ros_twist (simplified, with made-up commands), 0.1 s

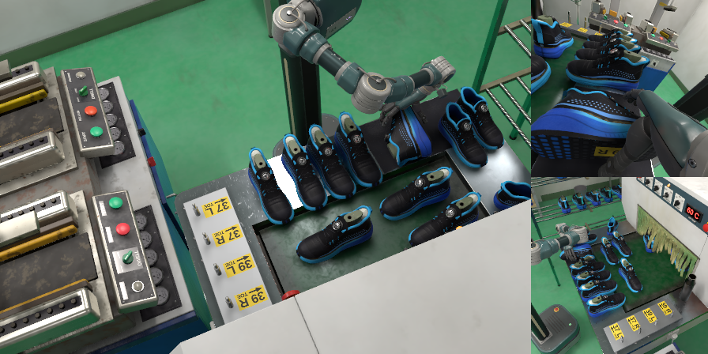R 418 19 53, 21 -27 -94, -62 -78 8, 96, tips 15 -26 115, 21 119 117, 4 120 117, -12 120 114, -31 125 83. Base. Camera 1118 -980 1711, -45 26 -85, 65 75 -11

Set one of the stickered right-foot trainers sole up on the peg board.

twist: {linear: {x: 0.016, y: 0.004, z: -0.041}, angular: {x: 0.11, y: 0.18, z: -0.02}}
gripper: {position: 0.096}
thumb: {thumb_x: 0.000, thumb_y: 0.000, thumb_z: 0.000}
index: {index_x: 0.000, index_y: 0.000, index_z: 0.000}
middle: {middle_x: 0.000, middle_y: 0.000, middle_z: 0.000}
ring: {ring_x: 0.000, ring_y: 0.000, ring_z: 0.000}
little: {little_x: 0.000, little_y: 0.000, little_z: 0.000}
cmd_vel: {linear: {x: 0.000, y: 0.000}, angular: {z: 0.00}}
